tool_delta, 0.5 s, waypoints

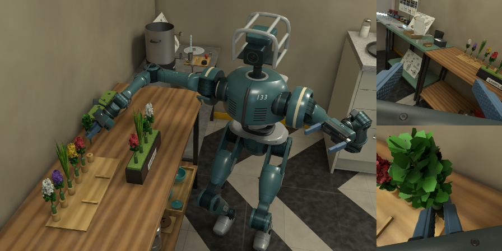R -441 952 1347, -68 58 -45, -56 -1 83, 14. L 479 795 1090, -88 11 -46, -46 -4 88, 110. Base. Camera 1080, 0 56 83, 100 0 0

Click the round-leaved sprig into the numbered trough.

R455655400470500522486 L500500500 B500500500
